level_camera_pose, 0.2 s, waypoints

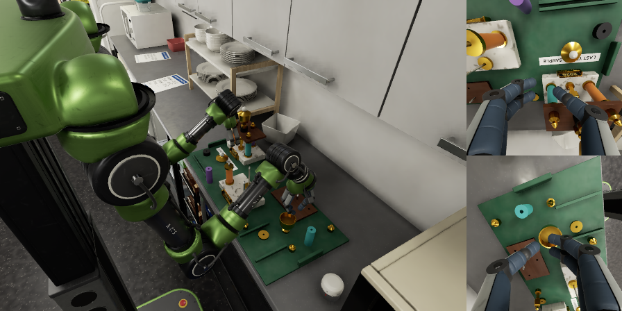R 204 706 615, 0 100 1, -97 0 -24, 13, tips 0 -16 146, 12 14 147, -12 14 147. L -6 691 980, 16 99 5, -30 0 95, 26, tips 0 22 145, 12 -21 147, -12 -21 147. Base. Camera 1856, 0 62 78, 100 1 0
R551677404500600501403500476013t500500500i500500500m500500500 L499673495516599505470500595026t500500500i500500500m500500500 B500500500

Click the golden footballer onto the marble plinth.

R562683396500600501402500481013t500499500i500501500 L515674491519598506472500596026i500499500
